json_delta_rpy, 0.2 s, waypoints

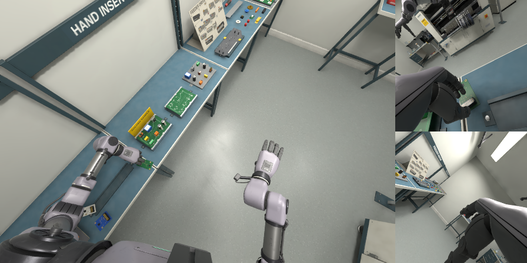R 418 -251 267, 50 -33 -80, 83 -10 56, 96, tips 15 -12 123, 26 105 124, 5 106 125, -16 106 122, -40 102 103. L 277 402 42, 0 0 -100, 10 100 0, 27, tips 15 -26 125, 22 -68 126, 5 -68 125, -11 -40 66, -27 -38 59. Base. Camera 215 12 913, 35 8 -93, 22 -98 0

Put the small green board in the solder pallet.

{"left": {"position": {"x": -1.0, "y": -0.2, "z": -9.5}, "grip": 0.27, "thumb": {"thumb_x": 0.0, "thumb_y": -0.3, "thumb_z": -0.1}, "index": {"index_x": 0.1, "index_y": 1.1, "index_z": 0.0}, "ring": {"ring_x": -0.1, "ring_y": 0.0, "ring_z": 0.1}, "little": {"little_x": -0.4, "little_y": -0.5, "little_z": -0.1}}}
